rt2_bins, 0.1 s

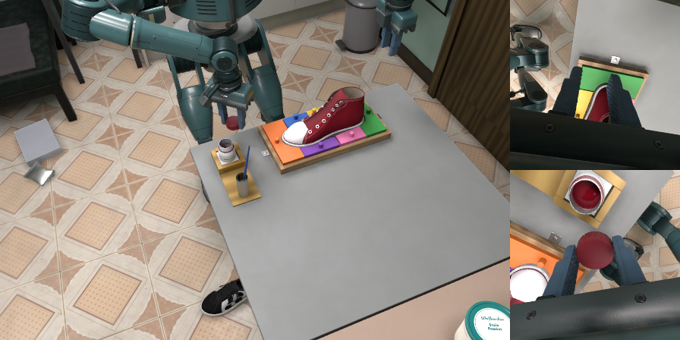R 413 -102 838, 1 0 -100, -71 -70 0, 39. L 402 351 922, -1 0 -100, 100 -1 -1, 30. Base. Camera 1222 -303 1647, -61 19 -77, 36 93 -6

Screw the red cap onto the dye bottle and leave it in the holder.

0 130 124 128 129 127 156 177 128 128 128 128 128 128 185 128 128 128
